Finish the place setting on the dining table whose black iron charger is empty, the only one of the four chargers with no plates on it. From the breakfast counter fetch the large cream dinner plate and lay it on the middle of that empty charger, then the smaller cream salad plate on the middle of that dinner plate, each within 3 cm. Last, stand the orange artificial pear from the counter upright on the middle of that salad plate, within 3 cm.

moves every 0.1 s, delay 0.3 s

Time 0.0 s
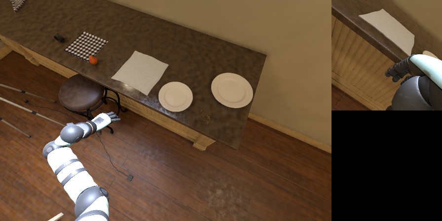C567 R414689308500600500546500589096t515488623i526605624m505606625r484606622l460602603e438636223 E528566

hold
E507498
E525492
E551484
E580476
E608467
E631460
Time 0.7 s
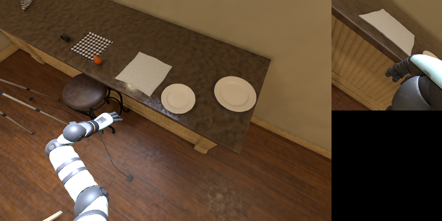C565 R422690315500600500554500584096t515488623i526605624m505606625r484606622l460602603e438636229 E533565

E648455
E659452
E663450
E659451
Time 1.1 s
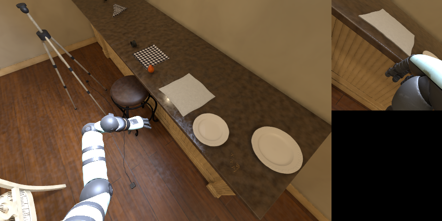C556 R474693340500600500590500544096t515488623i526605624m505606625r484606622l460602603e444639258 E564555

E648454
E631460
E608467
E580476
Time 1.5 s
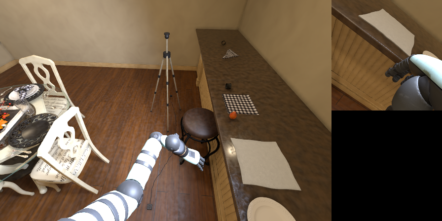C545 R543697331500600500599500484096t515488623i526605624m505606625r484606622l460602603e470643282 E599544

E549485
hold
hold
hold
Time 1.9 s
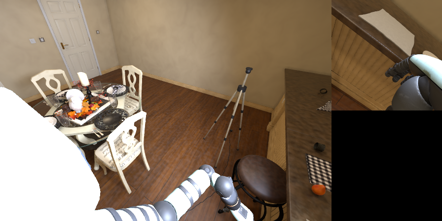C536 R586700297500600500580500440096t515488623i526605624m505606625r484606622l460602603e498646288 E627536

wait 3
E499500
E491502
E473506
E448512
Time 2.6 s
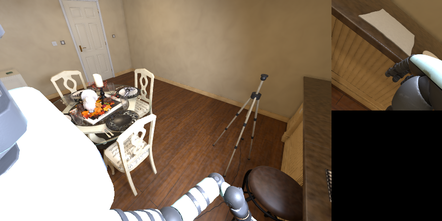C536 R588700294500600500578500437096t515488623i526605624m505606625r484606622l460602603e500647288 E629535

E421518
E395523
E373528
E354532
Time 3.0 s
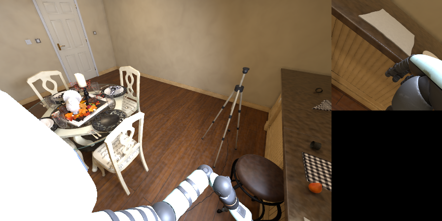C538 R574699311500600500588500453096t515488623i526605624m505606625r484606622l460602603e489646287 E618538

E341535
E333537
E330537
E334536
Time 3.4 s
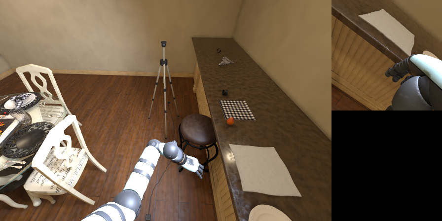C545 R523697338500600500600500503096t515488623i526605624m505606625r484606622l460602603e460643276 E588544

E343534
E357531
E376527
E400522
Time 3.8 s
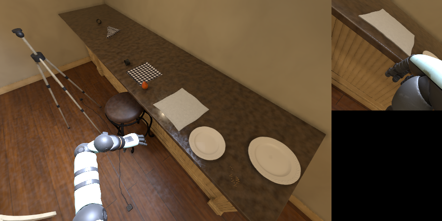C554 R442693327500600500571500570096t515488623i526605624m505606625r484606622l460602603e438640239 E546554

E427516
E456510
hold
hold
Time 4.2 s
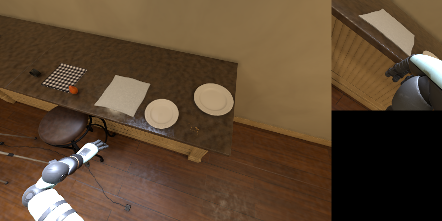C561 R398691283500600500522500597096t515488623i526605624m505606625r484606622l460602603e443637207 E513561

hold
hold
hold
hold
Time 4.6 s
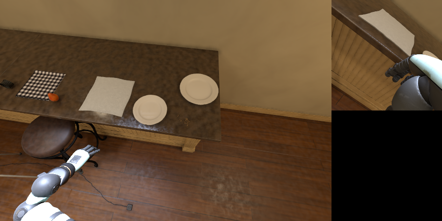C562 R394690276500600500515500599096t515488623i526605624m505606625r484606622l460602603e445637203 E509562

hold
B506497492
B517490477
B530481460
B539474447
B543472441
B543472442
